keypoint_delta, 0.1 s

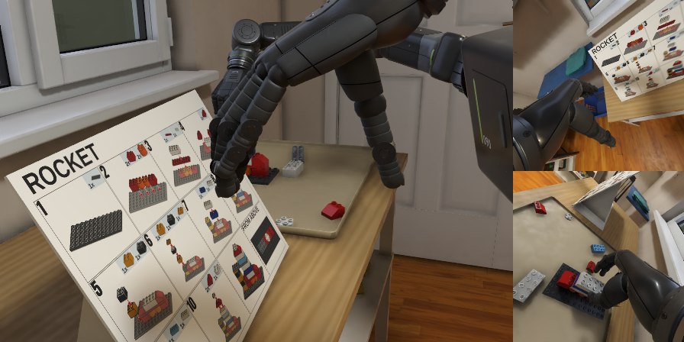R -47 293 1148, 0 100 -1, -32 -1 -95, 42, tips 15 18 124, 24 74 125, 6 75 125, -10 42 57, -22 41 53. L 37 126 364, 0 100 0, 100 0 -10, 96, tips 15 12 123, 21 -106 124, 4 -106 125, -13 -107 122, -28 -104 102. Base. Camera 406, -1 32 95, 100 3 0

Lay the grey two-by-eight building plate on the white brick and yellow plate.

R500497500501501504499501495t500499500i500502500m500501500r500499505l501497505 L500501500500499500500500500 B500500500
